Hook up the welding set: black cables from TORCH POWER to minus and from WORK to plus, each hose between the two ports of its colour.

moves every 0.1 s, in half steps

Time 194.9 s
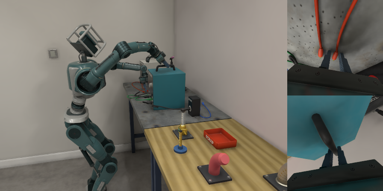C517 R543572665564571529488471595016e467528586 L504646751514593467592500539026e421582771

hold
L500500500500500500474
hold
hold
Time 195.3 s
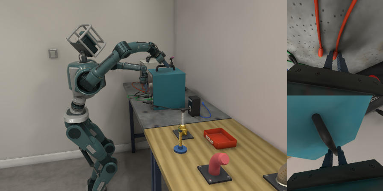C517 R543572665564571529488471595016e467528586 L504646751514593467592500539014e422582771

hold
hold
hold
L498488502
L498474504
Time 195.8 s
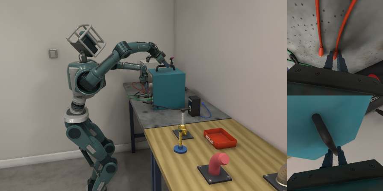C517 R543572665564571529488471595016e467528586 L504644751514593467592500539013e421581771

L499450508500498500500
L499432508500494500500
L503436508498484500500e490470505
L510452503498474500500e494472503
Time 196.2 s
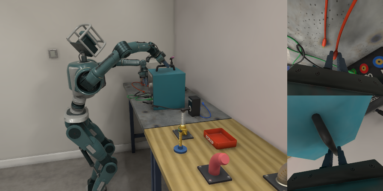C517 R543572665564571529488471595016e467528586 L504631752517593468588500547013e420577772

Re498496502 L516476500498468500500
L520494498500466498500
L520502498500466498500
L518502496498464500500
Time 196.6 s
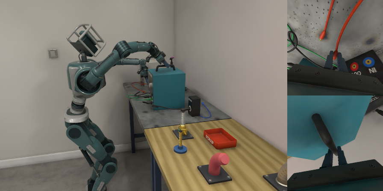C517 R543572665564571529488471595016e466528586 L508630752525593473574500567013e419574772

L518502496498464500500
L520502498500464498500
L520502498500464498500
L518504498500464500500
